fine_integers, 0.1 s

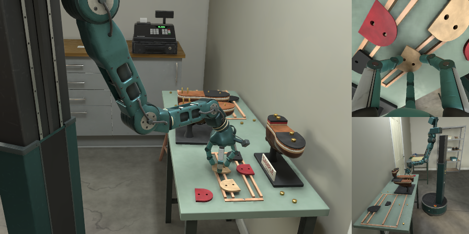R 363 363 33, 0 0 -100, -79 -61 0, 44, tips 0 -28 153, 28 16 153, -27 15 153. Base. Camera 496 -696 657, -26 89 -39, 95 29 3
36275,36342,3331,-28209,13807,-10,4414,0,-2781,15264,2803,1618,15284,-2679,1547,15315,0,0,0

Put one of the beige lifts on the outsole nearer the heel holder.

36320,36256,3474,-28218,13820,-18,2902,0,-1785,14962,1498,816,14811,-1287,751,14831,1,0,1
